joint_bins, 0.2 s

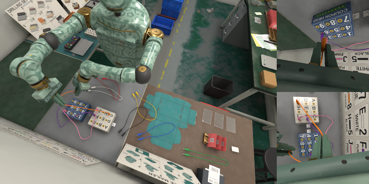R joints 105 12 -64 53 -127 108 85, 665 -48 268, 19 41 -89, 95 15 27, 2. L joints 107 10 -97 97 -137 72 -142, 554 -89 151, 50 -36 -79, 61 79 2, 11. Torso joints 257. Base. Camera 760 351 875, -44 -11 -89, -36 93 6

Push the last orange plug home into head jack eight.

119 118 139 96 135 102 110 1 121 118 127 104 131 121 124 0 128 128 128 128
